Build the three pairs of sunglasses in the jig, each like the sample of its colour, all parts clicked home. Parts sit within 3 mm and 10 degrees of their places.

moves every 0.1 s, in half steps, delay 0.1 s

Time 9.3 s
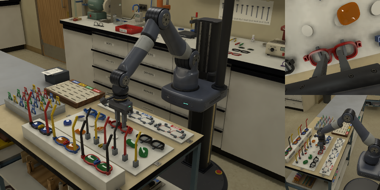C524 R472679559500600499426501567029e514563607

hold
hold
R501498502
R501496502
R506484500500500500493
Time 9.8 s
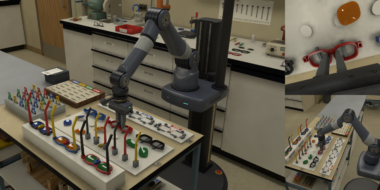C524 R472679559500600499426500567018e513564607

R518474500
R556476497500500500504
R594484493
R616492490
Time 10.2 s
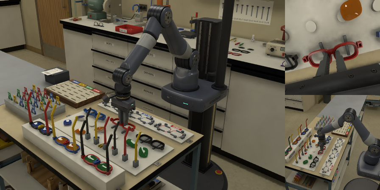C524 R477675559500600499426500567018e517560608

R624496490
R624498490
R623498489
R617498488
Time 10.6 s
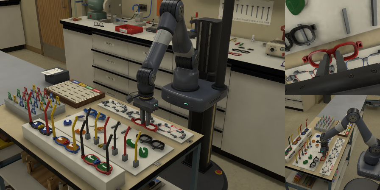C524 R503674556499600499426500567019e531554607

R608498491
R580498494
R550498496
R523498499
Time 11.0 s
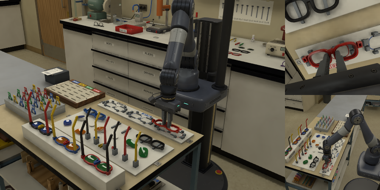C524 R526674554499600499426500567018e542551606

hold
hold
hold
hold
R498508501498500501500
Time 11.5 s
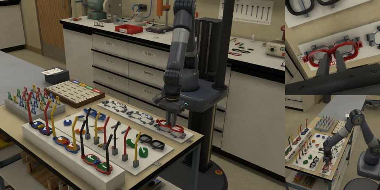C524 R529674553500600499426501567018e544551606

R500518500497500503500
R500522500497500503500
R500520503
R500512503
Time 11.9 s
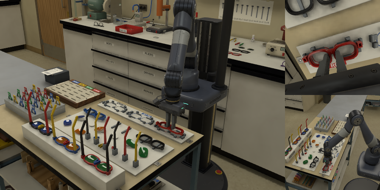C524 R529677553499600498426500567018e544552604

R498506501500502500510
R498502501500502500507
hold
hold
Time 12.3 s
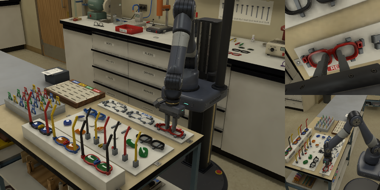C524 R529680553499600498426500567025e543553603

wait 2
R498486501
R495474497500498500504
R476474476
R454478450
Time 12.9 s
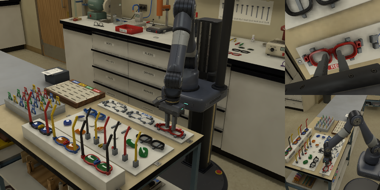C524 R528677553499600498426500567027e543552604

R438484435502500499500
R431488427
R434490430502500499500
R441490438
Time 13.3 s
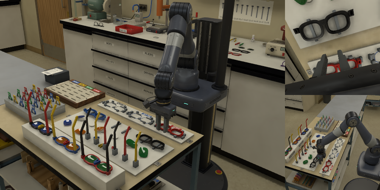C524 R516673539499600499426500567029e538558599

R459492456
R475494474500500500500
R488496489
hold
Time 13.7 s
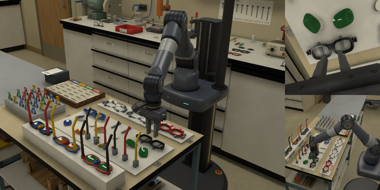C524 R507672529500600500426500567029e533565593

hold
hold
hold
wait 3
R500512503
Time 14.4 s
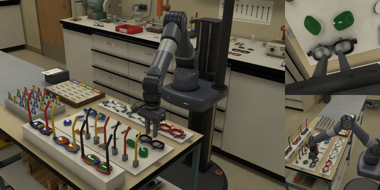C524 R506672528500600500426500567029e532565593

R500528503
R500532503
R501526504
R501516504
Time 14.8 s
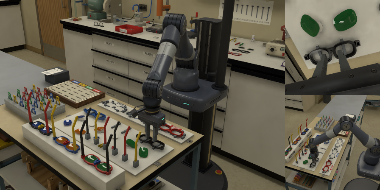C524 R506677528500600500426500567029e532567591

R501508502500500500484
hold
hold
hold
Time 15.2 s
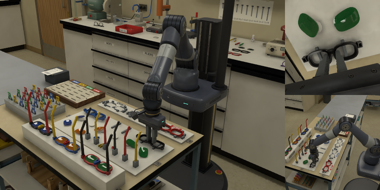C524 R506679528500600500426500567018e531569590

R498496504
R497484508497500500492
R492472518
R475474551500500500500
R457484585
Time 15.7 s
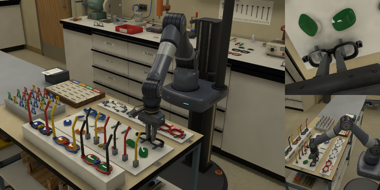C524 R505676530500600499426501567018e531566593

R446492605
R441496612
R441498612501500502504
R443498611
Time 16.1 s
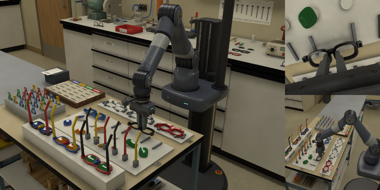C524 R494674550500600499426501567018e526558604

R444498612
R442498614
R442498611
R442498611
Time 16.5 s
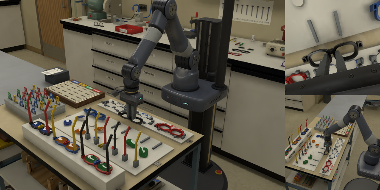C524 R482674575500600499425500567018e521553616

R439498613
R442498611
R446498605
R449498597
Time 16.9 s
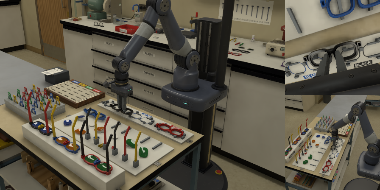C524 R469674599500600499425500567018e514550629

R462498572
R476498545
R489500520
hold
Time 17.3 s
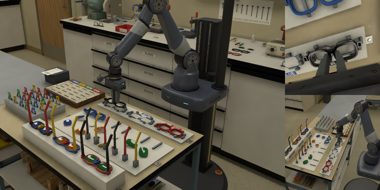C524 R461674615499600499426500567018e511550636

hold
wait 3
R502500499
hold
hold
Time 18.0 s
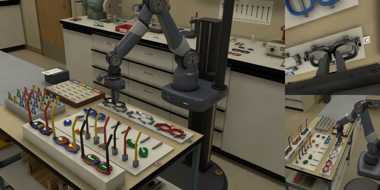C524 R460674616499600500426500567018e510550637

hold
R500508500492500507500
R500516500488500510500
R501518502489502509500
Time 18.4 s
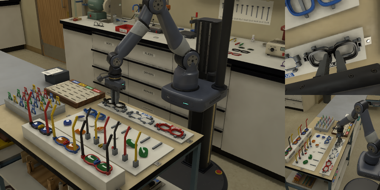C524 R460676615496600496426500567018e510550637

R500516500
R500510500498500501500
R500504500500498500510
R501502502500500500507
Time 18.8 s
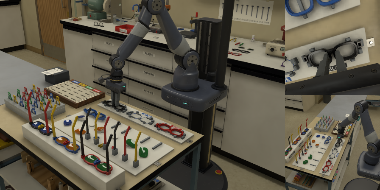C524 R460679615493600493426500567018e509551637

hold
hold
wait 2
R500486500
R495474494500500500504
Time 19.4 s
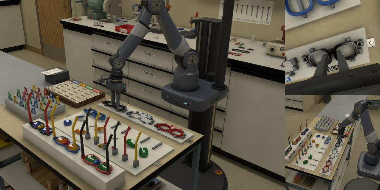C524 R460679615494600493426500567025e509551637

R476474473502500499500
R455480449505500496500
R438486432506500495500
R434490427506498495500
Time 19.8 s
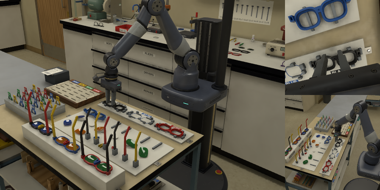C524 R453673607495600495426500567029e509552635

R437492430506500495500
R443494438505500496500
R459496456503500497500
R475496474502500499500
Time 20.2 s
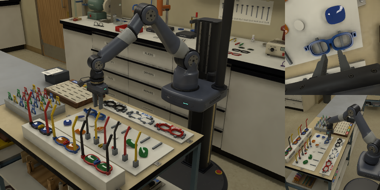C524 R440672593499600500426500567029e500562626

R490496488
hold
hold
hold
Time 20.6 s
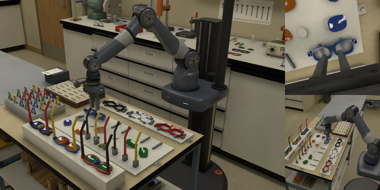C524 R437672590500600500426500567029e498565624

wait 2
R501514502
R501528502
R501532502
R501526502
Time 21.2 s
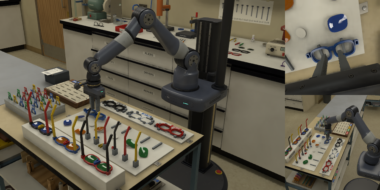C524 R437675590500600500426500567029e497566623

R501518502
R501508502499500498484
R501500502
hold
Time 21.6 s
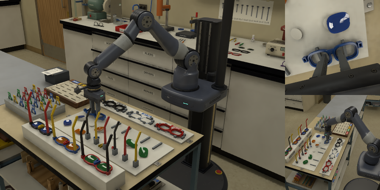C524 R437679590500600500426500567025e496568622

hold
R501496502
R506484500500500500493
R516470500
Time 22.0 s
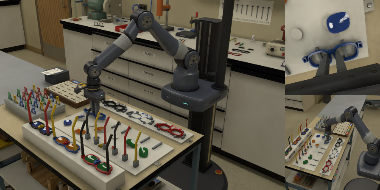C524 R438679590500600500426501567018e496568623

R553466497500500500504
R593470491
R616480490
R623490489500500500500
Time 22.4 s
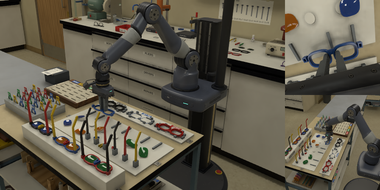C524 R451672589500600500426500567018e504560623

R627496488
R624500488
R623506489
R608508491
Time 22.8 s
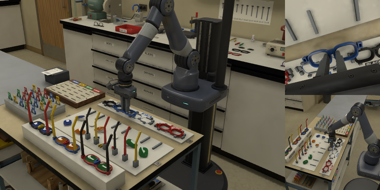C524 R479672586499600500426500567018e519550623

R581508493
R551508495
R523504499
hold
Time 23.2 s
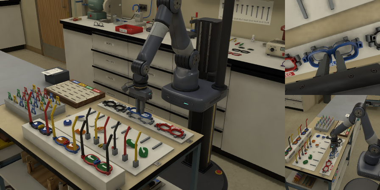C524 R494674584500600500426500567018e527547622

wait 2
R500500500
R500502500
R500510500498500501500
R500518500
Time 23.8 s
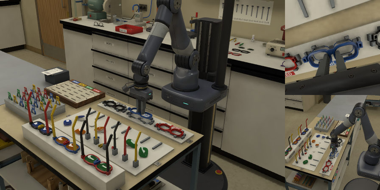C524 R494674584500600500426500567018e527547621

R500522500
R498520501
R500514503
R501506502498500501510
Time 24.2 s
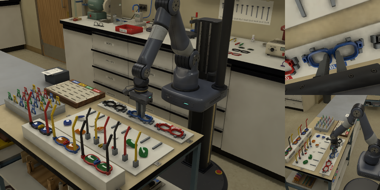C524 R494679584500600499426500567018e525549619

R501502502498500501507
R501500502500500500500
hold
R498500501
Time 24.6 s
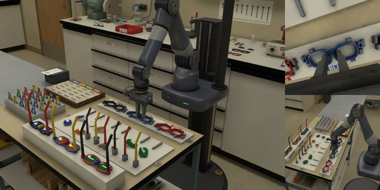C524 R494680584499600499426500567025e525550619

hold
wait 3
R496486501
R483472499498504501537
R445474492498512504500
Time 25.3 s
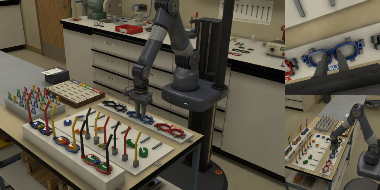C524 R494679584499600499426500567025e525549619

R406484486498518507500
R382494483498522507500
R376498483498524507500
R372498481497526508500
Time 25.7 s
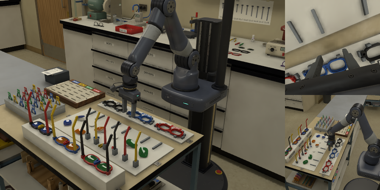C524 R476675581495600498434499575058e519552620

R372496481495526510500
R375496481495526510500
R376496483495526510500
R376498483495524510500
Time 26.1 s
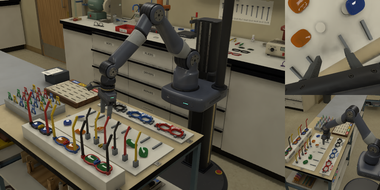C524 R448674577489599497451498587062e506561618

R374498483495524510500
R379496483494524508500
R389496482494522508500
R420498487495516507500
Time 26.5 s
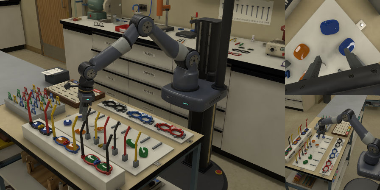C524 R421674573483598496468499595062e494575615

R451498492497510505500
R476496497
R493498498498502501500
hold
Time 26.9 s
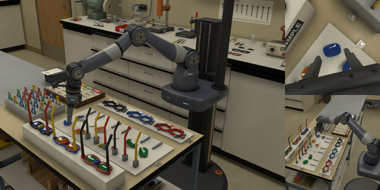C524 R408674571479598495476500597062e488585614

hold
hold
hold
R498512501
R494526500
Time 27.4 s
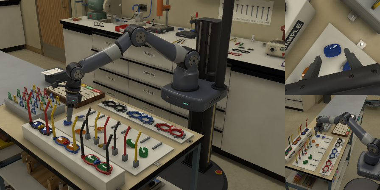C524 R408674571479598495476500597062e488585614

R494530500
R497524500
R498514501
R498506501500500500485
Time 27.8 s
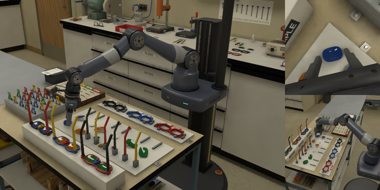C524 R407680570479598495476500597062e486589614

hold
hold
hold
R503496500
R507484505500498500494
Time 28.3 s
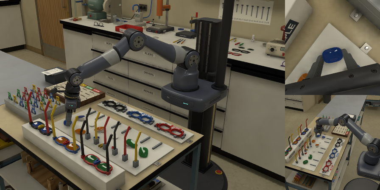C524 R407681571479598495476500597051e486590613

R516470512500496500500
R537456537500488500500
R559452562500480500500
R575460580500474497500
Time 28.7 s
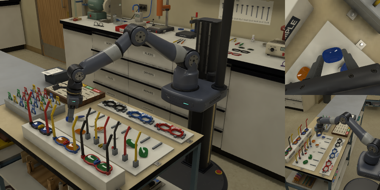C524 R411675574479598494472500596050e489581616

R580474589500470497500
R586486593502468499500
R587494594502468499500
R586502593502470499500
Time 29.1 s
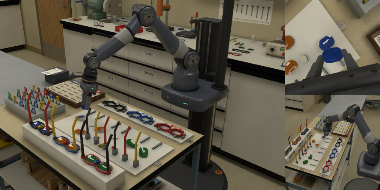C524 R428669592481598490452500588050e500561628

R584508591502470499500
R580514587502470499500
R572520580500474500500
R553520558500480500500
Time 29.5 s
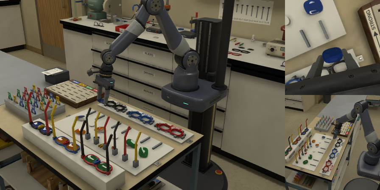C524 R446671612484598486433500574050e509551639

R534514536500488500500
R514506517500494500500
R505502506
hold
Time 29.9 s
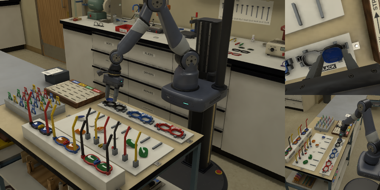C524 R454674621485598484425500567050e511549644

hold
R499504498
R499510498502498499500
R500514500
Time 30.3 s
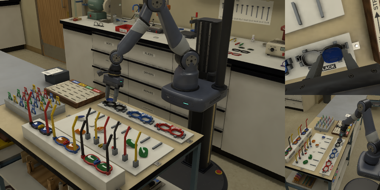C524 R454674621486598484425500567050e510549643

R500512500
R501508502
R501502502498500501510
R501500502497500500507
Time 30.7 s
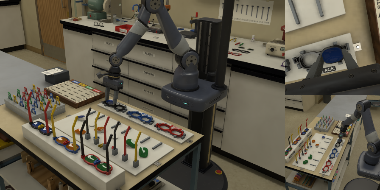C524 R454677621486598485425500566050e508550643

hold
hold
hold
R500494500
